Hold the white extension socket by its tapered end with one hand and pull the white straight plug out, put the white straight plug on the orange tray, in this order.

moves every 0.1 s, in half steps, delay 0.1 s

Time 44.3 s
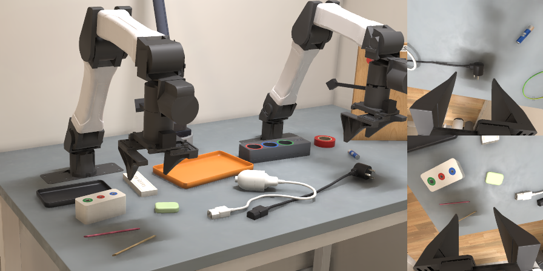C517 R477612543499600503584499555075 L602614623499600501584500554075

hold
R501500504499498499500 L497500497499504501500
R507500510497496497500 L491500494496510501500
R511500517497492494500 L486500492494520503500
R514496523496490493500 L476500487490528504500
R519496527494488492500 L469498483486534506500
R523498531493486490500 L464496482485538507500
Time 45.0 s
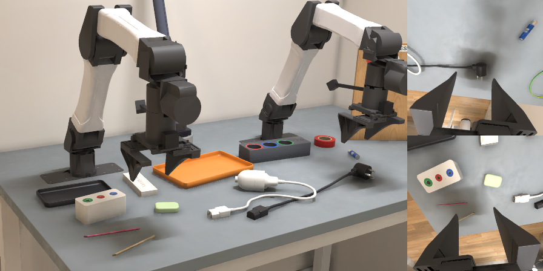C517 R479613546501600502581498558075 L599614621497600498590504544075

R529500534493484487500 L466494480484540504500
R530500535493482487500 L466496480484540504500
R531498537493482487500 L466498480485540507500
R531496539493480487500 L466498480485540507500
R533496541491480486500 L467498482485540507500
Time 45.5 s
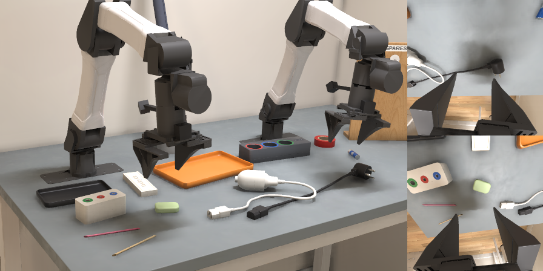C517 R485614553509600497573495568075 L592615617489599489599512512075

R534496542491480486500 L466496483485540507500
R534498542493480485500 L466496483483540506500
R534498539494480486500 L464496482483540506500
R531496539493480487500 L464496482485540507500
R533496541491480486500 L466496480485540507500
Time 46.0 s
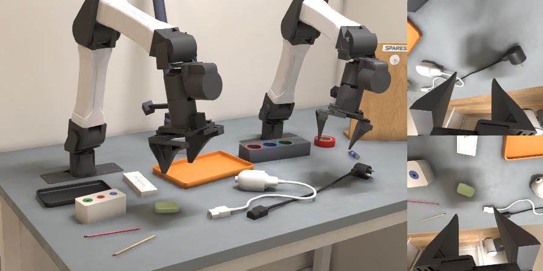C517 R493614563520598494561492579075 L584615612479596484596517478075

R533496544491482486500 L466496480485540507500
R533500544493482487500 L466498480485540507500
R533502544494480486500 L466498480485540507500
R530504544494480486500 L464502482485540507500
R530506544493482487500 L466504483486540506500
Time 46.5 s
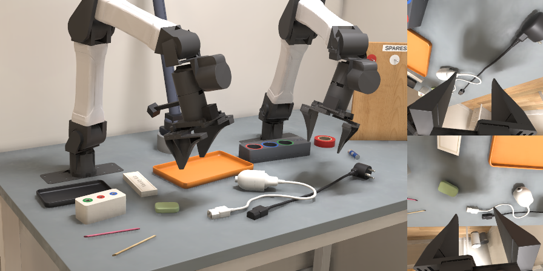C517 R501614572531595492547492588075 L577615608467593482582518445075

R533508544491482486500 L464508482486540506500
R533510544491480486500 L464512482487540507500
R531508542493482487500 L463516483489540509500
R531508539493482487500 L465518485489540509500
R530510538491482486500 L465516485489540509500
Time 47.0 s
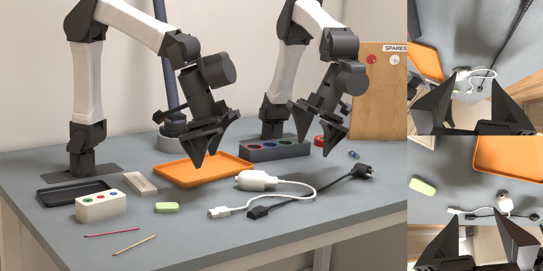C517 R509616583542591492532493594075 L569616604457589483558513420075

R527510538491482486500 L465516485489540509500
R529508537493482487500 L465514485489540509500
R529508534491482489500 L467510482487538507500
R527508532491484489500 L467506482487540507500
R521508530493486490500 L467506482487538507500
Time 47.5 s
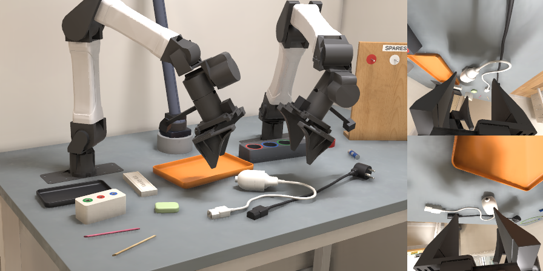C517 R516619592552585494518496598075 L561619600448585490529506404075

R517506525494488492500 L469508483489536509500
R514504523494488492500 L472508486490532507500
R514502520494490492500 L476508487493526504500
R511502514 L483506492496516504500
hold
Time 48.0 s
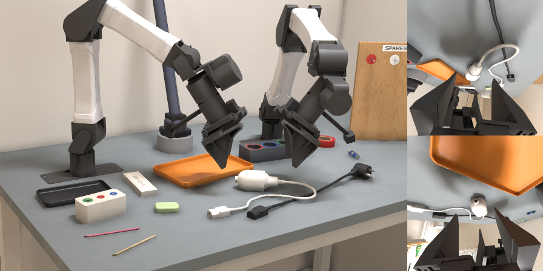C517 R521621598557582497508499600075 L555620597442582497501497400075

hold
hold
R510508499497498497500 L487510496503502506496
R521516498496498493496 L479520496506504511489
R533528501494496489500 L472530495509506517500
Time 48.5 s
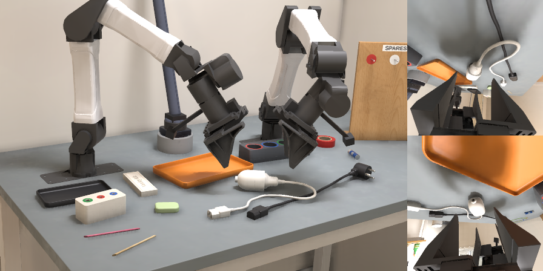C517 R522621599559581497506499600075 L554621596441581498498497400071

R538538504494496489496 L467534493509506520493
R540544505496496490500 L467538493509504517500
R533546504496496493500 L469538497507504515497
R524546501496498496500 L475536497
R514546500497498497500 L482536499503502506500
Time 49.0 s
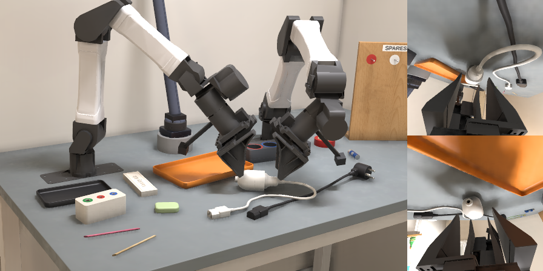C517 R532628599567574496504502600069 L548629596431572506495503400054

R508538500 L489534503
R503530500 L492530506
L493522504503500503500
hold
hold
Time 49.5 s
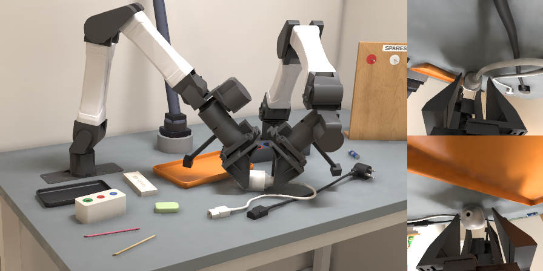C517 R534634599569573495504503600069 L546634595430571506494503400054

R497510503499500501461 L494508503503500503487
hold
R497510500
hold
R497510503500498503490 L494510503503500503460
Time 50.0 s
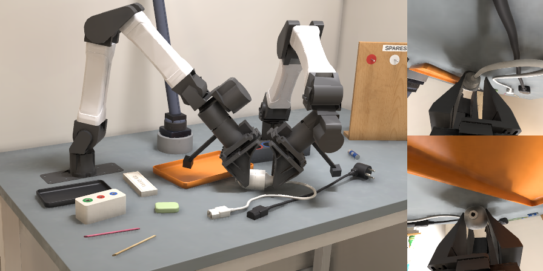C517 R534634599569572495504504600044 L546634595430571506494502400041

R497510503500498503490
R497510506501498501490
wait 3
R492500506501494507500 L508492500500494497500
R483488506502490513500 L524474501499488493500
R468484507503486520500 L540460505498482487500
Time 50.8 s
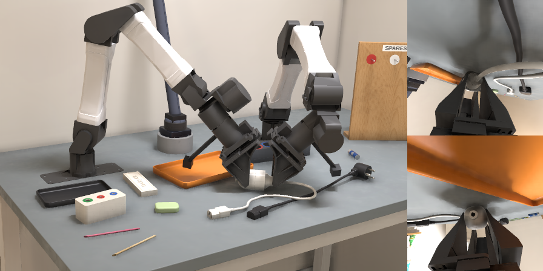C517 R534634598568573495504504600044 L547633596430571506495504400030

R448484505503486528500 L559454505497476480500
R421492498503490540500 L579454508500470475500
R394508494506496551500 L598462512501466467500
R374522508508484558500 L610474513498474462500
R356536524509476565500 L620488515497484455500
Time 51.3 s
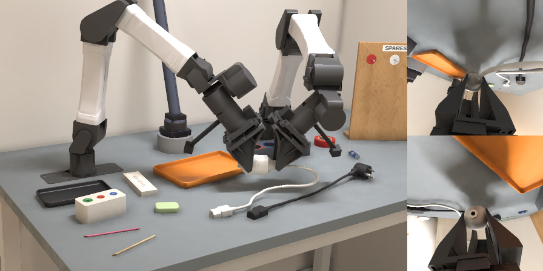C517 R534624598565576502493503600044 L549623598432573498509505400030

R347552504506500568500 L626500515504476456500
R343566483503526571500 L630510510510466456500
R347570498505512569500 L624518505504478456500
R352570517508490566500 L620520503497494455500
R346570503505506569500 L623520509504486456500
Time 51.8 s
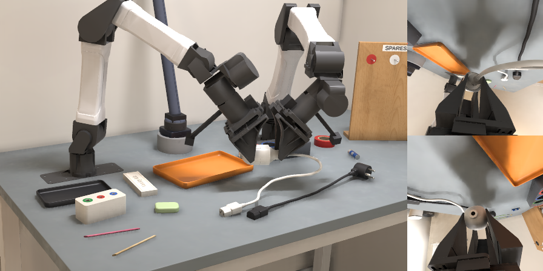C517 R535619599565576507486503599043 L550619600433574494515505401029

R341574484502528572500 L627518510511472457500
R343574500505514569500 L622520505504480456500
R347572515505492566500 L616522502497496452500
R343574500502506569500 L620522506502488452500
R339576482502528572500 L623520509511474455500
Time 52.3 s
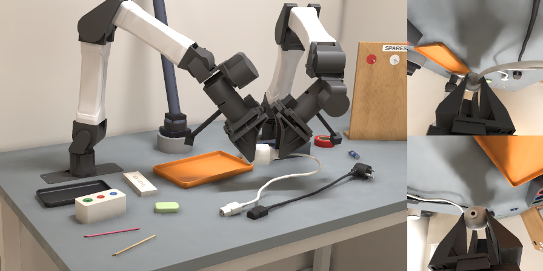C517 R534619599565575509483503599043 L550618600432573494514505401029

R342572496503514571500 L619520505504482453500
R346570514505492566500 L615520500497496452500
R343572500502506569500 L619520505502488455500
R341574484502528572500 L623518509510474456500
R353572498505514566500 L615518503504484456500
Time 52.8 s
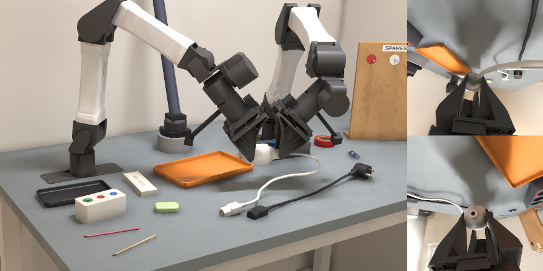C517 R534619599565576509483503598043 L551618600432573494513505401029

R366568517505492561500 L605516499495498456500
R370568501503506559500 L602514502501490459500
R371568480500526559500 L602514505508476463500
R377566497503512557500 L596514499503484463500
R381566518503490554500 L590514496494498460500
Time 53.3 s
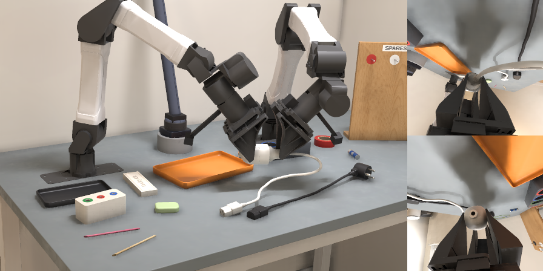C517 R534619599565576508486502599043 L551618600432573494515506401029

R377566502503504557500 L595514503501490462500
R374568483503526559500 L596514508510476465500
R377566500503512557500 L591514502504486462500
R383566517505490552500 L586514498495500462500
R378566501502504555500 L591514502501492462500
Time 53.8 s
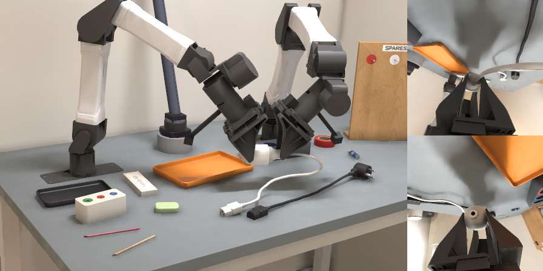C517 R534619599565576507486502599043 L551618600432573493516506402029

R371568477500530559500 L596514505510474465500
R371568474500534559500 L596514505511472466500
L595514509
R373566478499522558500
hold
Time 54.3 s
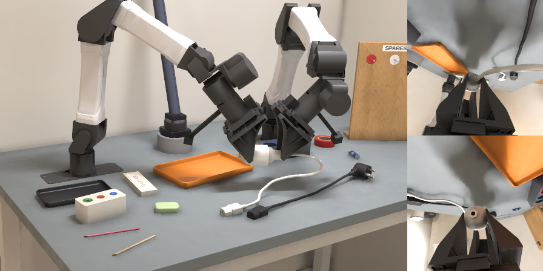C517 R534619598565576506488502599043 L551618600433574492518507402028

R373566484499518558500 L593514511508484466500
R374564505503500557500 L592514506500496463500
R373562524505484555500 L592516503494504460500
R369564505502502558500 L596516508501492462500
R367564487502526561500 L600516509510478465500
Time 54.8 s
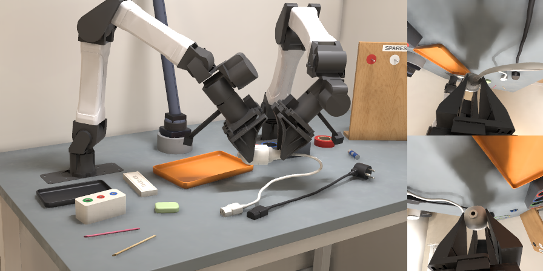C517 R534619599564576509483503598043 L551618600433574494514504401028

R373564504505512558500 L596516505504486462500
R377562525505486555500 L591516499494502460500
R379562529506482554500 L589516498491506460500
hold
R379562521508496555500
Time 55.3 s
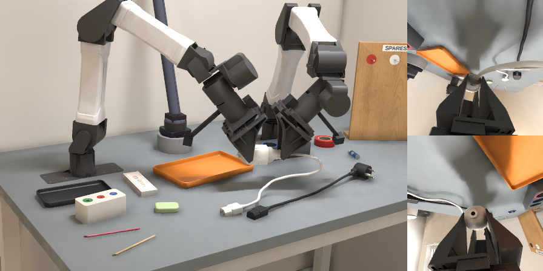C517 R534619600564576510480504598043 L551619600433574495511503401028

hold
R377562519506500557500 L590516496498492462500
R368564497505518561500 L598514501505480463500
R360568477503534565500 L602514505511470463500
R366568497505514561500 L598514501503484460500
R370566515505492558500 L592516498494498460500
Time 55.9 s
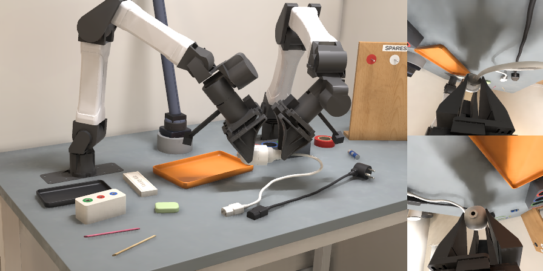C517 R533620599564577507486502599043 L552619600433574494516506401028

R366568500503506559500 L595516503501488462500
R366566483502530561500 L596514508510474465500
R398548504505512547500 L571506502501488473500
R456516536509476517500 L523498494489516483500
R485506533509472503500 L504494490486520489500
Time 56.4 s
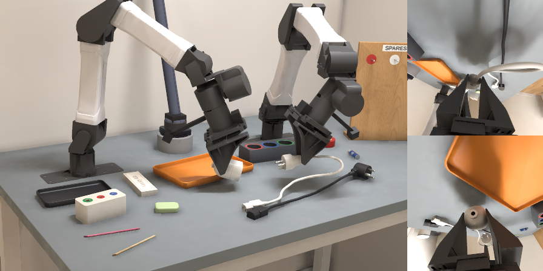C517 R518627599544589507489498599043 L563622601445583492521505402028

hold
hold
hold
R493496501501498499500 L486490506496504501500
R490492496500500492500 L472488517496504504500
R489486489498502484500 L454488530496506510500
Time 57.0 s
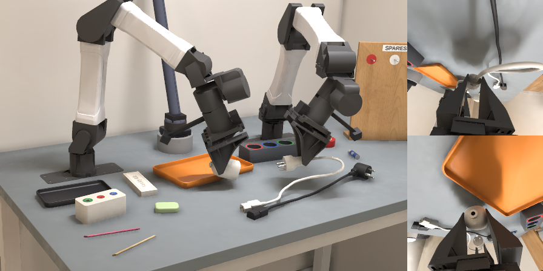C517 R517628601543589513480496598043 L563622601447584493515502401028

R488480477498504479500 L440490542497506514500
R490476470498504473500 L430490551497506517500
R490476470497504472500 L424490557499506518500
R490478473497504472500 L420490559499506518500
R491478475497504475500 L414494556499504518500
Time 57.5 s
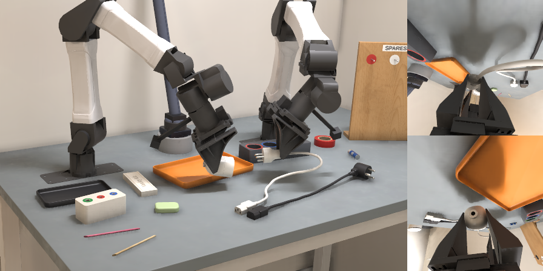C517 R514625596556582509483500599043 L549621612438578496510503401028

R493482479498504479500 L411496550499504516500
R497486483498502482500 L413500540497504511500
R501490490 L414508530497502509500
L414516525
L421522520
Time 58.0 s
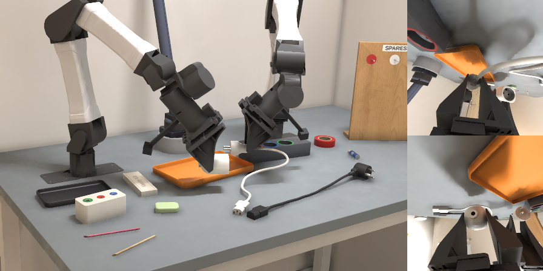C517 R511623591567574506487503599043 L529622622431572498507504400028

L434526516
L453530510
L468534507
L482534504
L489534503
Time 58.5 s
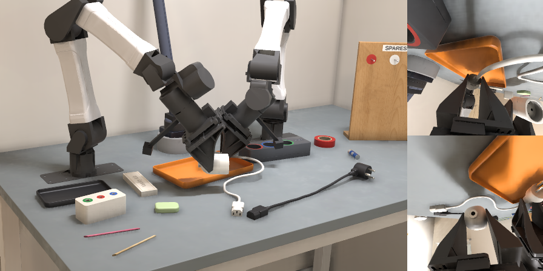C517 R511623591567574506487503599043 L515630626430571498507504400028

L494528503
L496522504
L499518504
hold
hold
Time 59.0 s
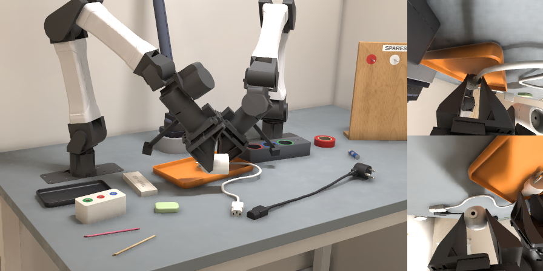C517 R511623591567574506487503599043 L514633625429570497507502400028

L501516507503502497525
L501514507
hold
L500510508
L503500508
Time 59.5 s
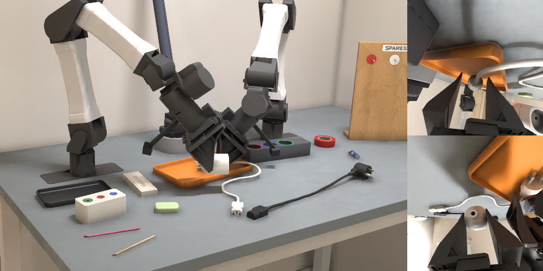C517 R511623591567574506487503599043 L513633625429570497506502400053

L506486508503500497503
L509464506
L510442499499500499504
L518428498
L531426505494500500507
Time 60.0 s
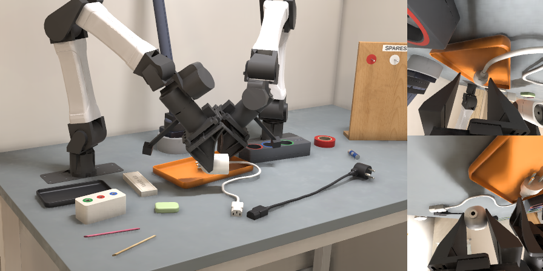C517 R511623591567574506487503599043 L515627628430571500506506400060

L545432519
L555438529499500501505
L564444535
L565446533497500503504
L555456526496500501500
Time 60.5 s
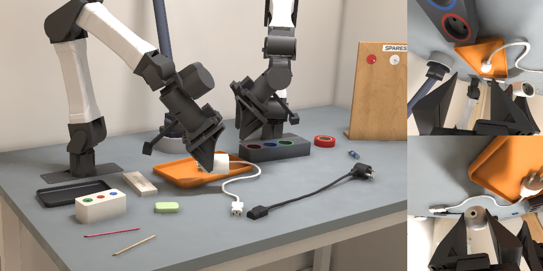C517 R511623591567574506487503599043 L528614634430572499506505400075

L540464519
L520476508
hold
hold
hold
R518492501499500496500
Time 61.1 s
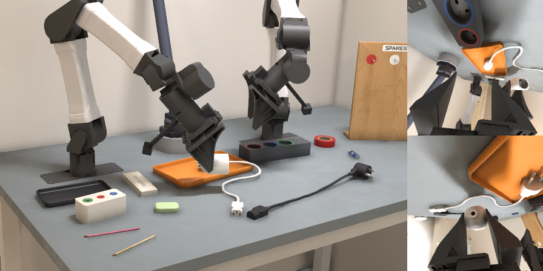C517 R511623591567574506487503599043 L535609638430572499506505400075

R533496504499502496500
R552500507499506496500
R568500511500510494500
R576500514499512493500
R576504514497512494500
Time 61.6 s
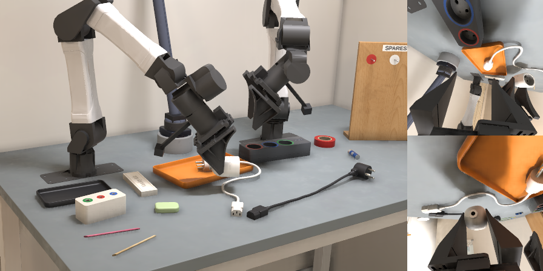C517 R520625594567574503492503600043 L535609638430572499506505400075

R569512512497510494500
R558516509500508494500
R544520507
R535522504499502496500
R530522501
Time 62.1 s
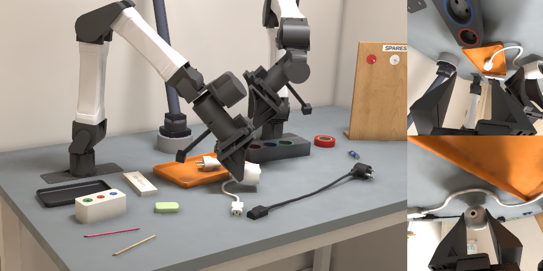C517 R531631596567574499498503600043 L535609638430572499506505400075

R527522501
R521518501
R516514501
R506514500
R500514500
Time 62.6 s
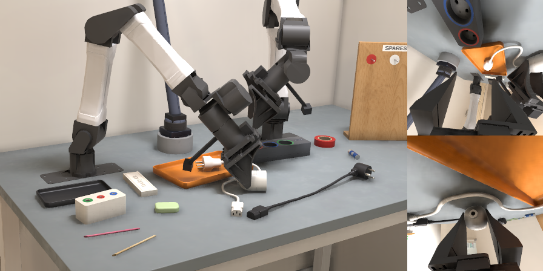C517 R535634597570572498498504600043 L535609638430572499506505400075

hold
hold
R496512501500502503524
R497508500
hold
R497504500
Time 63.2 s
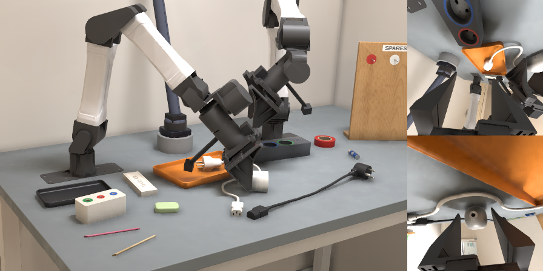C517 R536634596570571498499504600067 L535609638430572499506505400075

R496494501
R493480501
R489458497 L500492497
R489434494500500497503
R483422492
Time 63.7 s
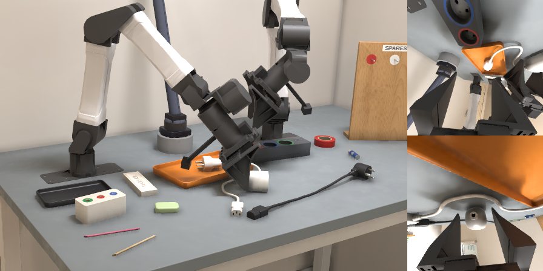C517 R533633597567574498499504600067 L535609638430572499506505400075

R474420483499500496503
R457426475
R443432469
R436440465
R437446467500500497503
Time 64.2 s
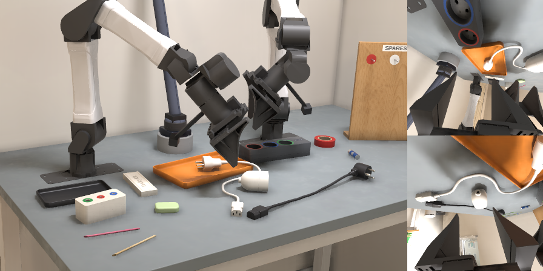C517 R524617592568573498499504600072 L535609638430572499506505400075

R450460474
R462472482
R476484490
R489488497
hold
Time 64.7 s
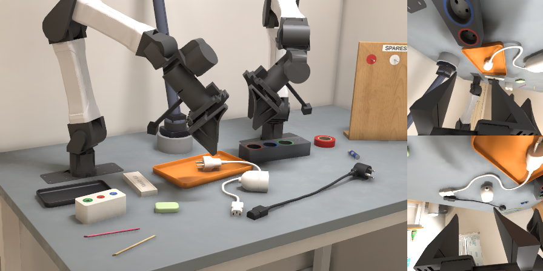C517 R513609586569573497500504600075 L535609638430572499506505400075

hold
hold
hold
hold
hold
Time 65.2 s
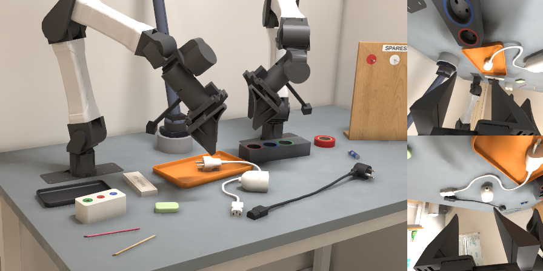C517 R513609586568573497500504600075 L535609638430572499506505400075

hold
hold
hold
hold
hold
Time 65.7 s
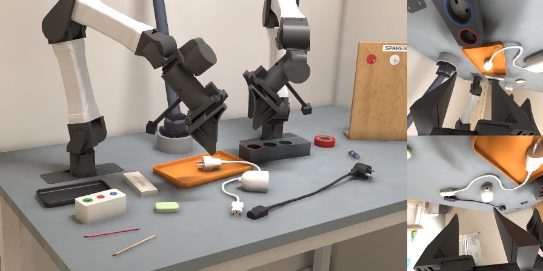C517 R513609586568573497500504600075 L535609638430572499506505400075

done
